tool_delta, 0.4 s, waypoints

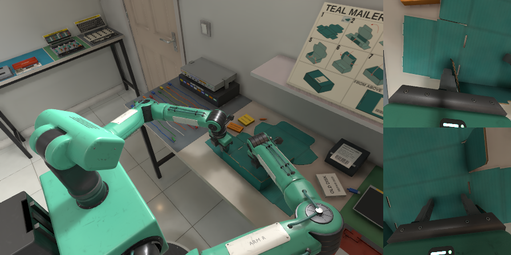R 229 880 624, 20 97 14, 59 0 -81, 70. L 65 868 740, 14 99 7, 60 -2 -80, 0. Base. Camera 895, -7 69 72, 99 10 0

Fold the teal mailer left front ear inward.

R498501508499499500500 L507553503482483498501 B500500500
